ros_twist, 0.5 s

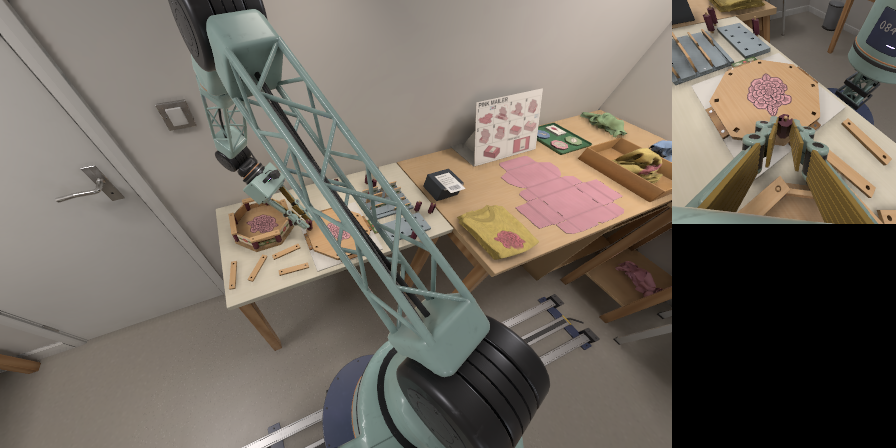R 665 75 72, -50 -52 -69, -72 70 -1, 21. Camera 51 183 807, 59 -23 -78, -36 -93 0

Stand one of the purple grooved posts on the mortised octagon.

twist: {linear: {x: 0.000, y: 0.000, z: -0.022}, angular: {x: 0.00, y: 0.00, z: 0.00}}
gripper: {position: 0.000}
